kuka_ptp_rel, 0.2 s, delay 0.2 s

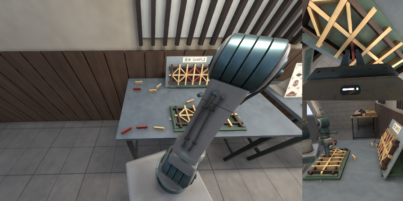R joints 51 13 -6 127 2 40 -88, 268 -314 54, 0 0 -100, 50 -87 0, 18. Torso joints 450. Base. Camera 0 127 622, 66 -19 -73, -28 -96 0

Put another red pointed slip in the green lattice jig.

PTP_REL {A1 -3.54, A2 -2.69, A3 2.42, A4 3.30, A5 -0.68, A6 -0.78, A7 1.93}
GRIP(23.9)
